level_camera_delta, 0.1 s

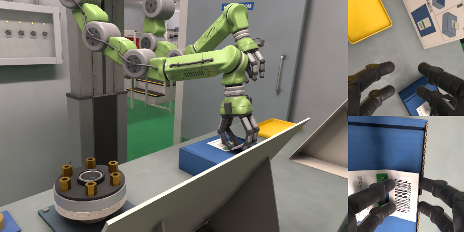R 214 302 785, 16 97 -16, 72 -23 -65, 28, tips 19 -21 145, 18 24 146, -18 24 147, -18 -22 146. L 312 127 1048, 32 91 -28, 27 -37 -89, 30, tips 18 23 146, 18 -23 147, -18 -23 147, -18 23 147. Base. Camera 1269, 1 27 96, 100 -5 0

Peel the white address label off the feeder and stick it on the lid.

R502504499499500500517t500487502i500503500m500503500r500490501 L500501500500500500499t500499500i500500500m500500500r500500500 B500500500
